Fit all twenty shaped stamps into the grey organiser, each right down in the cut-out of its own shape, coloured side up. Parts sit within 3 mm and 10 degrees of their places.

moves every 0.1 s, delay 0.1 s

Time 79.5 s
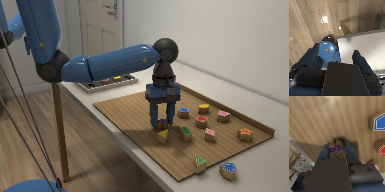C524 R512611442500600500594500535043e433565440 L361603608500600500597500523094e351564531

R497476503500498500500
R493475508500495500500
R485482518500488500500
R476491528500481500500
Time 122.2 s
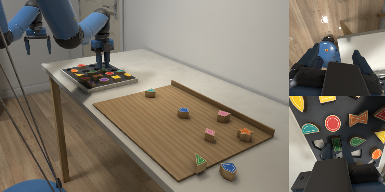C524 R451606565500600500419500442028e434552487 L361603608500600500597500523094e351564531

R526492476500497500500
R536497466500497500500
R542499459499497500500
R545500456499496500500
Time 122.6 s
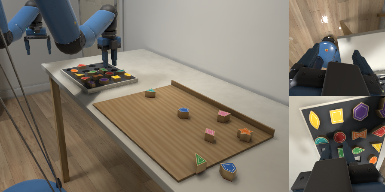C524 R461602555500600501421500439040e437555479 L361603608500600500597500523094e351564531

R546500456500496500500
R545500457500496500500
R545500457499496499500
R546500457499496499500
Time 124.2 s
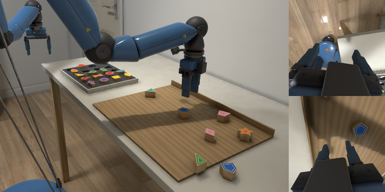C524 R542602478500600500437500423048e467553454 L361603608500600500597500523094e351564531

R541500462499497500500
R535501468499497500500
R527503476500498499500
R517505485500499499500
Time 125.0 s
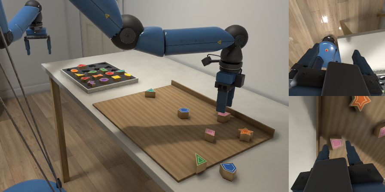C524 R564604456500600500442500419048e485541447 L361603608500600500597500523094e351564531

hold
R500506501
R500512501
R500514500
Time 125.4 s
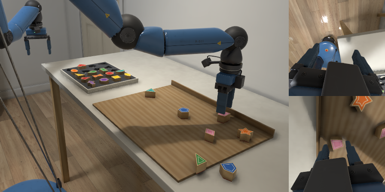C524 R564606457500600500441500419048e485541447 L361603608500600500597500523094e351564531

R500513500500500500491
R500510500
R499507500
hold
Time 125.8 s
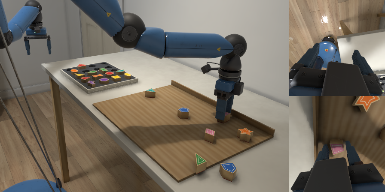C524 R565611457500600500441500419048e486540448 L361603608500600500597500523094e351564531

hold
R500499500500500500492
hold
R500500500
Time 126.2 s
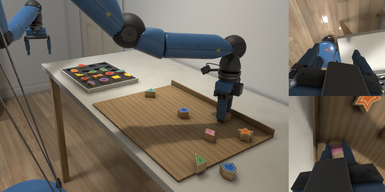C524 R564612457500600500441500419033e486540448 L361603608500600500597500523094e351564531

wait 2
R500491500
R499482500500499500500
R497476503500498500500
R492475507500495500500
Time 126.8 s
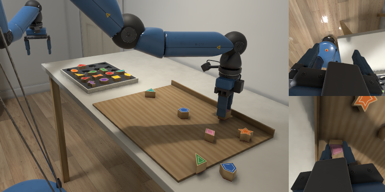C524 R564608457500600500442500419033e485541448 L361603608500600500597500523094e351564531

R482482514500489500500
R472491523500484500500
R462497532500477500500
R454499538500472500500
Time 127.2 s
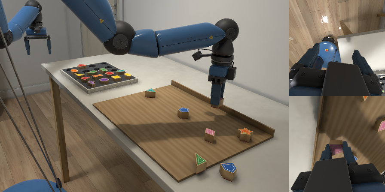C524 R557600463501600500455500411033e478547450 L361603608500600500597500523094e351564531

R450500541500471501500
R449501541500470501500
R450501541500470501500
R450501541500470501500
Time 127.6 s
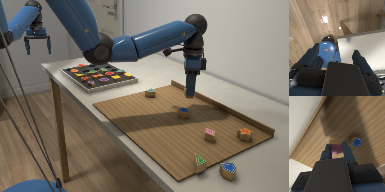C524 R536600480501600500497500400033e462556454 L361603608500600500597500523094e351564531

R450500541500470501500
R450500541500470500500
R450501542501470500500
R450501542500470501500
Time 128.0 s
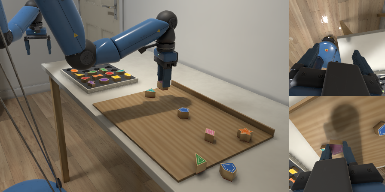C524 R514600498501600500541499409033e449560456 L361603608500600500597500523094e351564531

R450500541500470501500
R450500542500470501500
R451501542500471501500
R451500542501471501500
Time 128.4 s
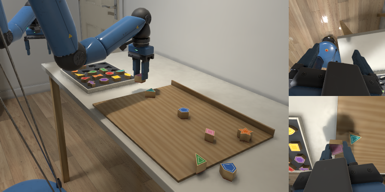C524 R492600517501600499577499437033e440562459 L361603608500600500597500523094e351564531

R450500542501470501500
R450500541500470500500
R450500542500470500500
R450500543501470501500
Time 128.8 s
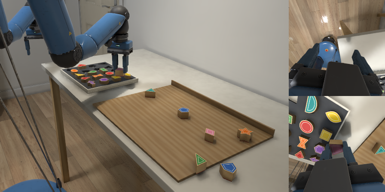C524 R470600535501600499597499477033e436561465 L361603608500600500597500523094e351564531

R450500542501470501500
R451500541500470501500
R453500540500471501500
R456500537501474501500
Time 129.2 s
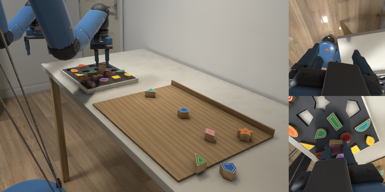C524 R449600553500600499598500522033e432557476 L361603608500600500597500523094e351564531

R463502531501479500500
R472504524501484500500
R482506515500489501500
R489506509500493501500
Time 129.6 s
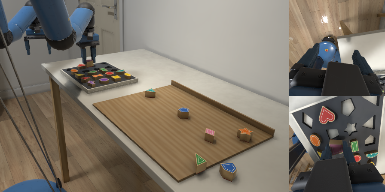C524 R432601566500600500585500552033e427552487 L361603608500600500597500523094e351564531

R495504505501496500500
R498502502
hold
hold
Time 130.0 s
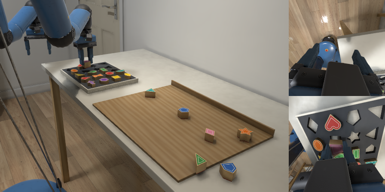C524 R430603569500600500581500558033e426551489 L361603608500600500597500523094e351564531

hold
R500506500
R499511499
R499512499
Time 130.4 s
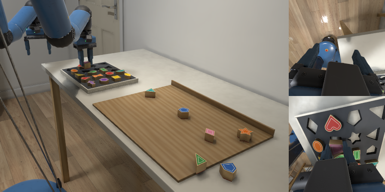C524 R429605569500600500581500558033e426551489 L361603608500600500597500523094e351564531

R500510500
R500509500
R500508500
R500507500
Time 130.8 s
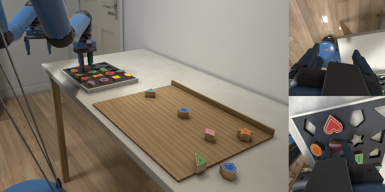C524 R429610569500600500581500558033e426551489 L361603608500600500597500523094e351564531

R500505500
R500503500
hold
hold
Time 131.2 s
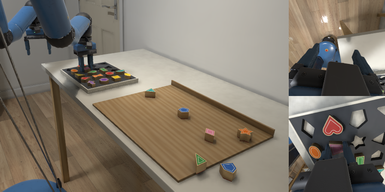C524 R429612569500600500581500558033e426551489 L361603608500600500597500523094e351564531

R500500500500499500506
hold
R500500500500500500500
hold
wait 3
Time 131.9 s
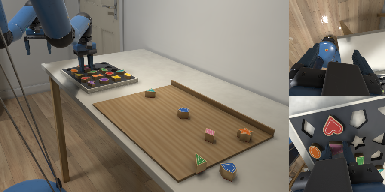C524 R429612569500600500581500559033e426551489 L361603608500600500597500523094e351564531

hold
hold
hold
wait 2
R500491500
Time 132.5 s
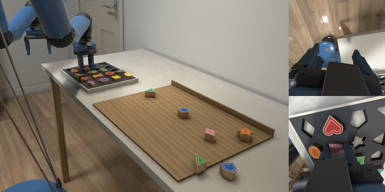C524 R429612569500600500581500559039e426551489 L361603608500600500597500523094e351564531

R500482499
R503480496
R507482491
R516487481500499500500
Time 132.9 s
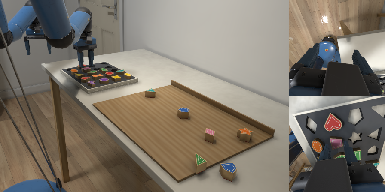C524 R430605567500600500581500559039e426552488 L361603608500600500597500523094e351564531

R525492471500498500500
R534497460500498500500
R540499451499498500500
R543500447499497500500
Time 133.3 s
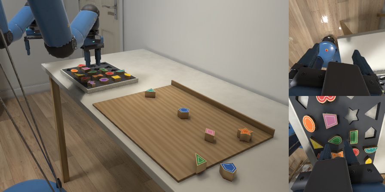C524 R442602553500600501579500561039e429557477 L361603608500600500597500523094e351564531

R544501448500497500500
R544501448499497500500
R543501447499497499500
R543501447499497499500
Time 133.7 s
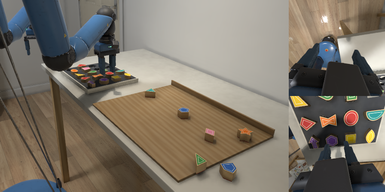C524 R461602530499600501577500564039e431563461 L361603608500600500597500523094e351564531

R544500448
R544500448499498500500
R544501447499497499500
R544501447500497499500
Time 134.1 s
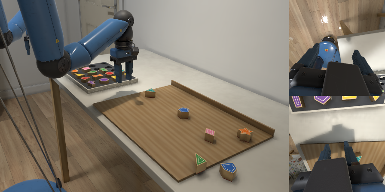C524 R480602507499600500574500567039e431564449 L361603608500600500597500523094e351564531

R544500448500497499500
R544500447499497499500
R545500447499497499500
R545500447499497500500
